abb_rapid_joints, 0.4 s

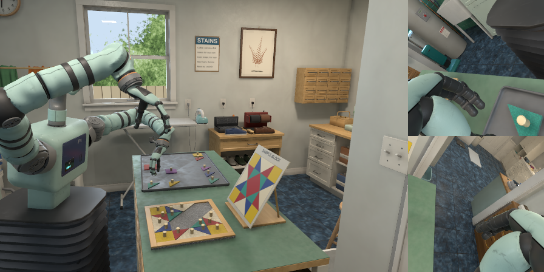R joints 143 83 -100 94 -120 109 -158, 499 -309 1287, 0 0 -100, 94 -34 0, 81, tips 13 -10 103, 18 89 104, 3 90 105. L joints 74 83 -66 120 142 -69 -40, 388 192 971, 1 -1 -100, 20 98 -1, 33, tips 12 -17 104, 20 -62 105, 6 -62 105. Torso joints 232. Base. Camera 693 -1074 1447, -6 97 -23, 100 7 1
T_ROB_R: MoveAbsJ [143.3,82.9,-99.9,94.4,-119.6,108.6,-158.5], vmax, fine, tool0;
T_ROB_R: g_MoveTo 80.6;
T_ROB_R: Set_thumb [12.6,-10.4,103.3];
T_ROB_R: Set_index [17.8,89.0,104.3];
T_ROB_R: Set_middle [3.4,89.6,105.3];
T_ROB_L: MoveAbsJ [73.8,82.9,-66.5,119.6,142.5,-68.9,-39.9], vmax, fine, tool0;
T_ROB_L: g_MoveTo 32.9;
T_ROB_L: Set_thumb [12.3,-16.9,104.1];
T_ROB_L: Set_index [19.7,-62.3,105.4];
T_ROB_L: Set_middle [5.7,-62.5,104.9];
Set_torso [232.3];
Set_base [0.0,0.0,0.0];

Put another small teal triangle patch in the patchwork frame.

T_ROB_R: MoveAbsJ [143.2,82.9,-99.9,94.3,-119.6,108.5,-158.4], vmax, fine, tool0;
T_ROB_R: Set_thumb [12.6,-10.3,103.3];
T_ROB_L: MoveAbsJ [72.3,83.8,-66.0,121.6,146.0,-73.9,-45.3], vmax, fine, tool0;
T_ROB_L: g_MoveTo 32.8;
T_ROB_L: Set_thumb [12.4,-16.8,104.1];
T_ROB_L: Set_index [19.7,-61.7,104.6];
